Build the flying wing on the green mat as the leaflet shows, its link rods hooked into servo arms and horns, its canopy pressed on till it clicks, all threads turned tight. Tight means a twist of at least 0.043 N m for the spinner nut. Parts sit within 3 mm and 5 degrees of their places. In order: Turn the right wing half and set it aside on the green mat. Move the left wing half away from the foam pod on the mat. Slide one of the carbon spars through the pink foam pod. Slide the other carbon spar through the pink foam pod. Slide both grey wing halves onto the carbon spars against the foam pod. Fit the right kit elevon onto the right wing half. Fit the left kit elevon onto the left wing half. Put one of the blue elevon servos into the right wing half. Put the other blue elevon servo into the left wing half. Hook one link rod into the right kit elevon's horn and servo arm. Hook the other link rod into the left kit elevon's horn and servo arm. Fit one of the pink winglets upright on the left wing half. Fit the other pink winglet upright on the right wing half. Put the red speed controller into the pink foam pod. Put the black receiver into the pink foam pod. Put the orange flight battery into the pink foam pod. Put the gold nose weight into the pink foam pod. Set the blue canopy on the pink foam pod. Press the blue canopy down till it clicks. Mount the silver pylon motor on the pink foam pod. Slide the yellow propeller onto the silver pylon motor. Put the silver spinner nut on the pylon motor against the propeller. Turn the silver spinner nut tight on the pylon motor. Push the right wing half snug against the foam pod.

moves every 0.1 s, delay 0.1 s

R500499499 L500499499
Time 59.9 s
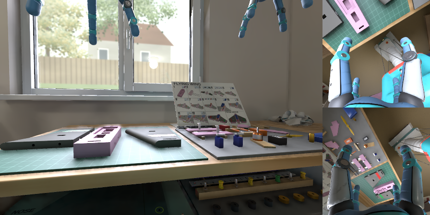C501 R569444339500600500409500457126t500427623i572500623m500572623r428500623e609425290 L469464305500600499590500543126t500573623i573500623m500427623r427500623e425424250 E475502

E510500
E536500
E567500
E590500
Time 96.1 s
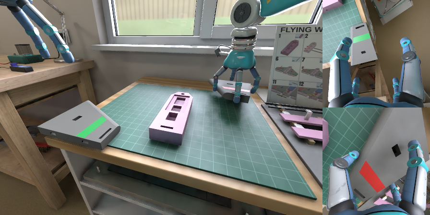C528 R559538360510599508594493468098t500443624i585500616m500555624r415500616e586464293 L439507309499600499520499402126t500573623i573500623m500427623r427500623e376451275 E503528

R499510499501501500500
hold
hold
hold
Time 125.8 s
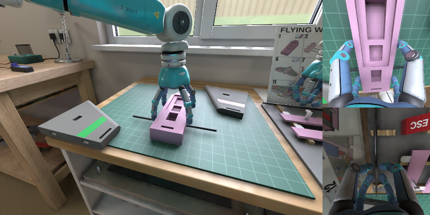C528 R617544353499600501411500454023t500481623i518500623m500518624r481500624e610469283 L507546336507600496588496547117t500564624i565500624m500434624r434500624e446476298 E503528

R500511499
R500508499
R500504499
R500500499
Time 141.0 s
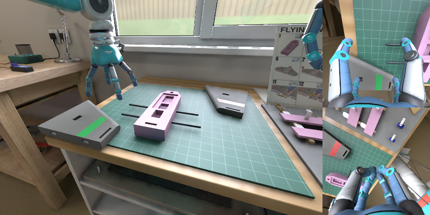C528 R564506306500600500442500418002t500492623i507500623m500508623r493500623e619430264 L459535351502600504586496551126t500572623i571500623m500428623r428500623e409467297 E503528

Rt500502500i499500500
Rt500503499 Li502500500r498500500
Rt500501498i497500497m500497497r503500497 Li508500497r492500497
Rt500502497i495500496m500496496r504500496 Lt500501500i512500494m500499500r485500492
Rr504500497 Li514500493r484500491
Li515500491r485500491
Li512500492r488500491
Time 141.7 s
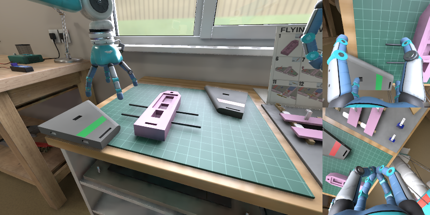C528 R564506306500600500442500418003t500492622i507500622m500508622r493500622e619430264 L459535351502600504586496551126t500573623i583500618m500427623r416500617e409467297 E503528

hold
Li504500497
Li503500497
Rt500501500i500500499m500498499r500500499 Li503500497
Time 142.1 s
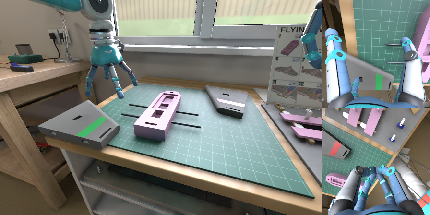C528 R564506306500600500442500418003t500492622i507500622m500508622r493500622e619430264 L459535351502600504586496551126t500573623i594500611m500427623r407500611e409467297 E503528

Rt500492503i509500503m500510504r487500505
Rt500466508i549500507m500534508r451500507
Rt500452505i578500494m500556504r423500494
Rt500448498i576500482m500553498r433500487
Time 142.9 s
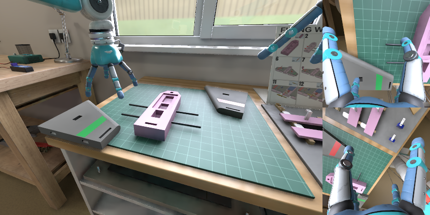C528 R564506306500600500442500418126t500429624i591500613m500571625r412500616e619430264 L459535351502600504586496551126t500573623i596500608m500427623r407500611e409467297 E503528

Rt500499499m500501499 B500500499
Rr496500497 B499500494
Rt500501500m500499500r496500496 B499500484
B498500472
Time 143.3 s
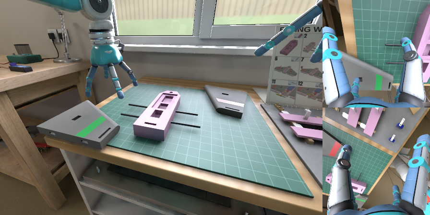C528 R564506306500600500442500418126t500427623i597500608m500573623r406500611e619430264 L459535351502600504586496551126t500573623i596500608m500427623r407500611e409467297 E503528

Rr497500497 L501498499 B497499462
B496498454
R501499499r497500497 L501499500 B496496446
R501499499r497500497 L501499500 B496495439
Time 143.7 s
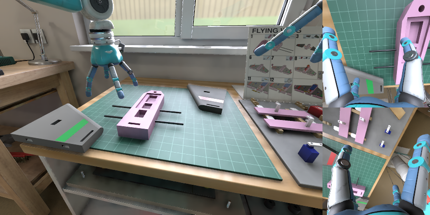C527 R564506306500600500442500418126t500427623i597500608m500572624r406500611e618430266 L459535351502600504586496551126t500573623i596500608m500427623r407500611e408467296 E503528

B495493432
L501499500 B494491426
B494488420
R501499500 L501499500 B494486416
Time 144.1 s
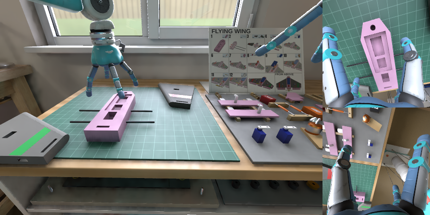C527 R564506306500600500442500418126t500427623i597500608m500572624r407500611e618430267 L460535352502600504586496551126t500573623i596500608m500427623r407500611e408467296 E503528

B493483415
B493481414
B494478412
L501499500 B496475412
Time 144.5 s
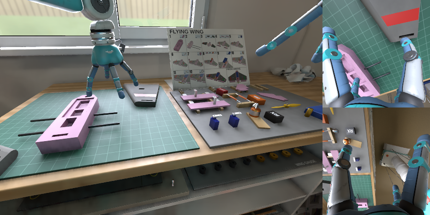C527 R565506306500600500442500418126t500427623i597500608m500572624r407500611e618430267 L460535352502600504586496551126t500573623i596500608m500427623r407500611e408467296 E503528

B497473417
B498470424
B500468430
B501466440
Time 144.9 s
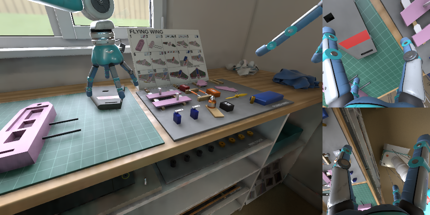C527 R565506306500600500442500418126t500427623i597500608m500572624r407500611e618430267 L460535352502600504586496551126t500573623i596500608m500427623r407500611e408467295 E503528

B501464458
L497499500 B501462472
B501461475
R501498499 B502459485
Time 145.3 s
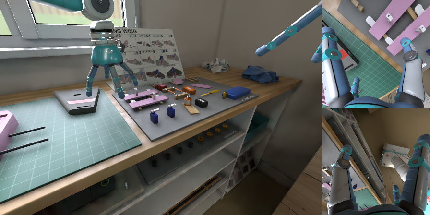C528 R565506306500600500442500418126t500427623i597500608m500572624r407500611e619430264 L460535352502600504586496551126t500573623i596500608m500427623r407500611e410467296 E503528

L500499499
hold
hold
R499499498
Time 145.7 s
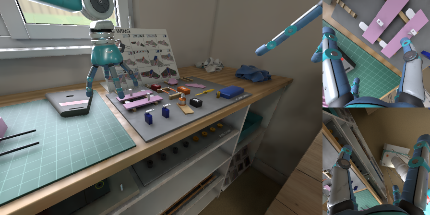C528 R564506306500600500442500418126t500427623i597500608m500572624r407500611e619430262 L460535351502600504586496551126t500573623i596500608m500427623r407500611e410467298 E503528

hold
R500499499
hold
hold
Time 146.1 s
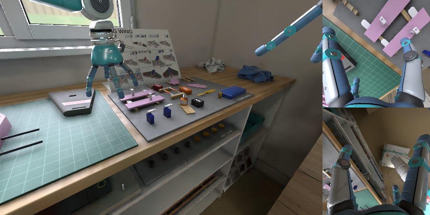C528 R564506306500600500442500418126t500427623i597500608m500572624r407500611e619430263 L460535351502600504586496551126t500573623i596500608m500427623r407500611e410467298 E503528

hold
B500500500 E501500
E514500
E541500
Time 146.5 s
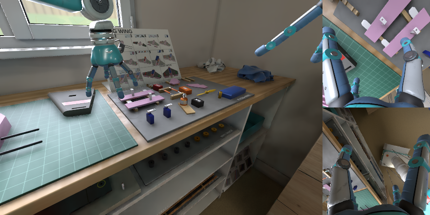C528 R565506306500600500442500419126t500427623i597500608m500572624r407500611e619430263 L460535351502600504586496551126t500573623i596500608m500427623r407500611e410467298 E503528

L498498499 E573500
R499499500 L498499500 E597500
R499499500 E602500
E585500
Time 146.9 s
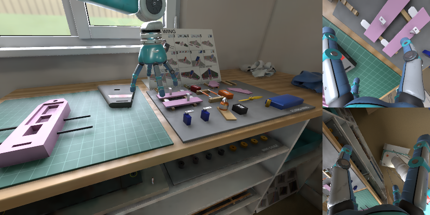C528 R585506282500600500420500440126t500427623i597500608m500572624r407500611e625430225 L499535358504600503597496522126t500573623i596500608m500427623r407500611e435467321 E521528

L499498499 E553500
hold
hold
L500498499
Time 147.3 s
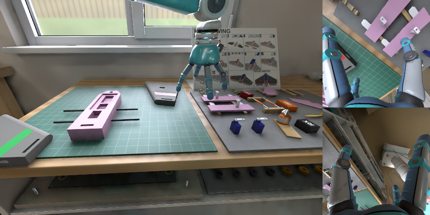C528 R596506261500600500408500460126t500427623i597500608m500572624r407500611e621430196 L530535354504600502600496499126t500573623i596500608m500427623r407500611e459467334 E534528

hold
R500498499 L501499499
hold
Rt500503500m500498500 L498499500t500498501m500501501
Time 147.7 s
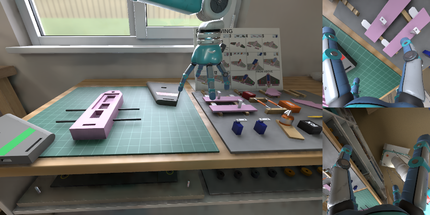C528 R596506260500600500408500461126t500427623i597500608m500572624r407500611e621430195 L531535354504600502600496498126t500573623i596500608m500427623r407500611e460467334 E534528

R497499498t500505501i499500501m500494502r498500498 L491498506501500500500t500495502i498500502m500507503r498500499
R496499498t500502500i499500500m500498500r497500497 L483498514501499500500t500497500i500500501m500503500r497500497
R497498499t500502501i499500501m500496501r498500498 L474499523502498500500t500497501i499500501m500505501r498500498
Rt500499499i500500499m500502499r497500497 L468500529503498499500t500498501i497500503m500503501r502500501
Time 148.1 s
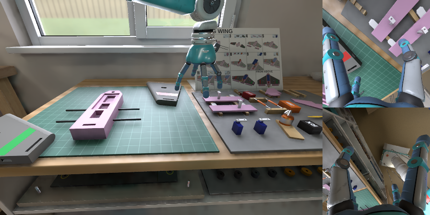C528 R595506260500600500408500461124t500431624i595500610m500569624r407500611e621430195 L526535358504600503600496499124t500569624i596500609m500432625r405500610e457467335 E534528

Rt500503501i501500499m500497501r497500498 L463500534503499499500t500501499i500500499m500498499r499500499
Rt500504501i498500501m500495502r499500500 L460499535503499500500t500498500i501500499m500503501r501500501
Rt500499499i503500497m500501499r497500497 L462500533503498500500t500498500i499500500r503500502
Ri503500497m500503498 L467504529503498500500t500502499i502500498m500498498r498500499
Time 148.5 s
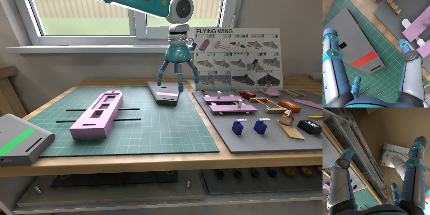C528 R595506260500600500408500461118t500434625i592500612m500566625r406500611e621430196 L510535373504600508600495501121t500567624i595500610m500433625r406500610e445467337 E534528

Ri503500497r497500497 L477512520t500503499m500496498
Ri503500497r498500498 L486518511501499500500
L495519504
L499516500
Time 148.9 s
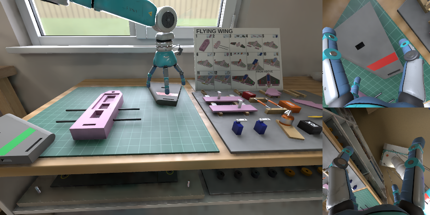C528 R595506260500600500408500461125t500430623i591500613m500569623r407500612e621430195 L501542380505599510600495503125t500570623i596500609m500431623r404500608e439469337 E534528

Rr498500498 L500508499
Rr496500496
hold
hold
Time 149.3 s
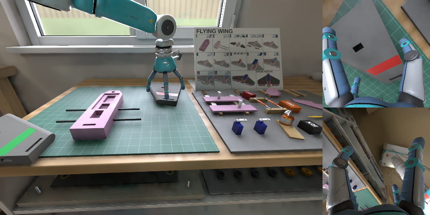C528 R595506260500600500408500461126t500430623i591500613m500569623r408500612e621430196 L501545381505599510600495503126t500570623i596500608m500430623r404500608e440472337 E534528

L500503496
L500509494
L500511495
L500509498
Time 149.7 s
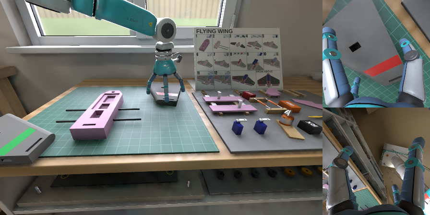C528 R595506260500600500408500461126t500430623i591500613m500569623r408500612e621430196 L501548379504599510600495503126t500570623i596500608m500430623r404500608e440473337 E534528

L499505499
L499501499499500500500
hold
Lt500495500m500504500
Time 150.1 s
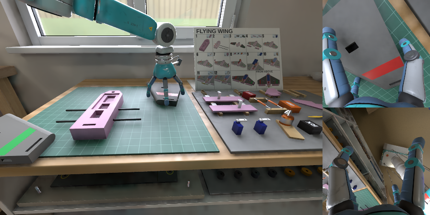C528 R595506260500600500408500461126t500430623i591500613m500569623r408500612e621430196 L501550379505599509600495503126t500570623i596500608m500430623r404500608e440474337 E534528

Lt500494500m500505500
Lt500495500
Lt500497500m500504500
Lt500498500m500504500
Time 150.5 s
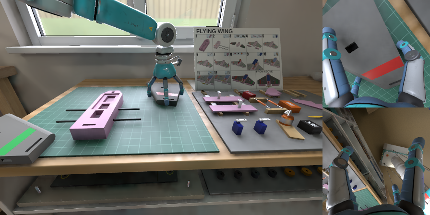C528 R595506260500600500408500461126t500430623i591500613m500569623r408500612e621430196 L501550379505599509600495503115t500564623i596500608m500435623r404500608e440474337 E534528

Lt500498500m500504500
Lt500497500m500504500
Lt500497500m500504500
Lt500501500m500501500
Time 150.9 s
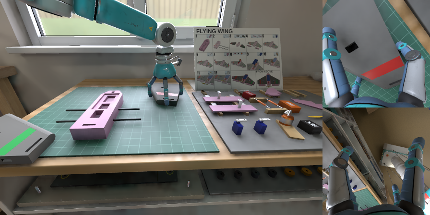C528 R595506260500600500408500461126t500430623i591500613m500569623r408500612e621430196 L501550379505599509600495503109t500561623i596500608m500440623r404500608e440474337 E534528

Lt500498501i499500501m500506501r502500502
Lt500497501i497500502r504500504
Lt500495501i497500503m500506501r505500504
Li497500503
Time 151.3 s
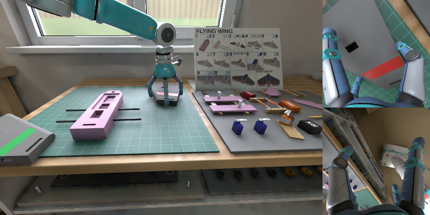C528 R595506260500600500408500461126t500430623i591500613m500569623r408500612e621430196 L501550379505599509600495503107t500562624i594500610m500441624r406500610e440474337 E534528

Li497500503r503500502
Li495500504r504500503
Lt500496500i495500504r505500503
hold
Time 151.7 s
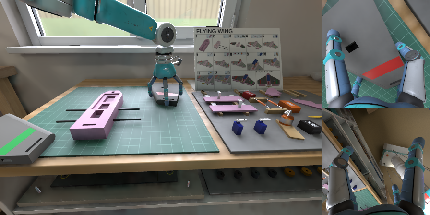C528 R595506260500600500408500461126t500430623i591500613m500569623r408500612e621430196 L501550379505599509600495503106t500561624i590500613m500441624r411500614e440474337 E534528

hold
hold
Lm500506500r500500501
hold
hold
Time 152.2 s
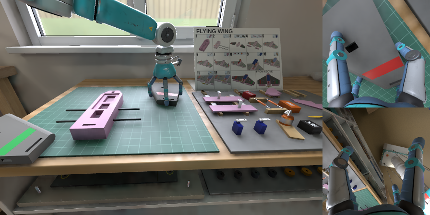C528 R595506260500600500408500461126t500430623i591500613m500569623r408500612e621430196 L501550379505599509600495503105t500560623i588500615m500442623r413500616e440474337 E534528

Lt500496501r499500499
L500498499r497500498
L500496499
L500494499t500496500r499500499
L500492500r499500499
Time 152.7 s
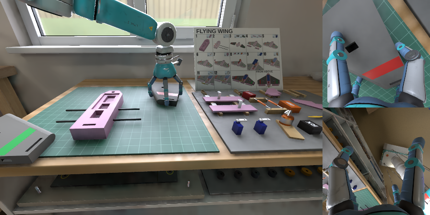C528 R595506260500600500408500461126t500430623i591500613m500569623r408500612e621430196 L501550379505599509600495503104t500560624i588500615m500442623r411500615e440474337 E534528

L499492500
L499493499r501500501
L500491499
L500483499t500495501m500507501r502500501
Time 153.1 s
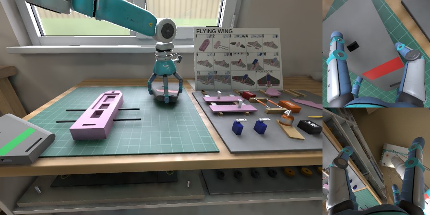C528 R595506260500600500408500461126t500430623i591500613m500569623r408500612e621430196 L501547379505599509600495503104t500559623i588500615m500442623r410500614e440473337 E534528

L498473498500502500500r499500499
L495463494500510500500
L491459488500519499500
L488466484500525499500
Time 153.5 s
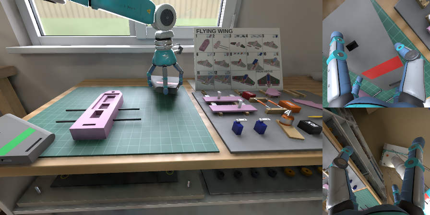C528 R595506260500600500408500461126t500430623i591500613m500569623r408500612e620430195 L500537378505599509600495497102t500558624i588500615m500443623r412500615e437467337 E534528

L486477481500528499500
L485486481500529499500e478489497
L485490481499530499500
L486491481500530499500
